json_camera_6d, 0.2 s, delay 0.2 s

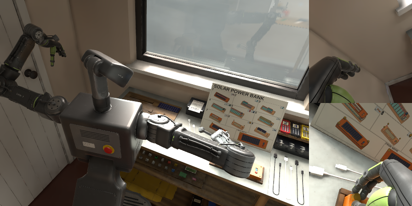R 351 255 1241, -2 77 63, 61 -49 62, 7, tips 14 36 124, 24 60 125, 6 57 124, -10 43 56, -22 42 51. L -544 -246 1279, -2 79 62, -24 59 -77, 96, tips 15 12 123, 21 -106 124, 4 -106 125, -13 -107 122, -28 -104 102. Base. Camera 1006, 3 -79 -62
{"right": {"position": [0.351, 0.255, 1.241], "rotation": [-0.792, -0.397, 0.464, 0.611, -0.494, 0.619], "gripper": 0.007, "thumb": [0.014, 0.036, 0.124], "index": [0.024, 0.060, 0.125], "middle": [0.006, 0.057, 0.124], "ring": [-0.010, 0.043, 0.056], "little": [-0.022, 0.042, 0.051]}, "left": {"position": [-0.544, -0.246, 1.279], "rotation": [0.971, 0.167, -0.174, -0.240, 0.595, -0.767], "gripper": 0.096, "thumb": [0.015, 0.012, 0.123], "index": [0.021, -0.106, 0.124], "middle": [0.004, -0.106, 0.125], "ring": [-0.013, -0.107, 0.122], "little": [-0.028, -0.104, 0.102]}, "base": [0.000, 0.000, 0.000]}

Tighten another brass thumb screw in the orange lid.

{"right": {"position": [0.350, 0.254, 1.241], "rotation": [-0.253, -0.608, 0.753, 0.968, -0.163, 0.193], "gripper": 0.000, "thumb": [0.018, 0.045, 0.122], "index": [0.023, 0.053, 0.123], "middle": [0.006, 0.055, 0.123], "ring": [-0.011, 0.042, 0.056], "little": [-0.022, 0.042, 0.050]}, "left": {"position": [-0.544, -0.246, 1.279], "rotation": [0.971, 0.167, -0.174, -0.240, 0.595, -0.767], "gripper": 0.096, "thumb": [0.015, 0.012, 0.123], "index": [0.021, -0.106, 0.124], "middle": [0.004, -0.106, 0.125], "ring": [-0.013, -0.107, 0.122], "little": [-0.028, -0.104, 0.102]}, "base": [0.000, 0.000, 0.000]}
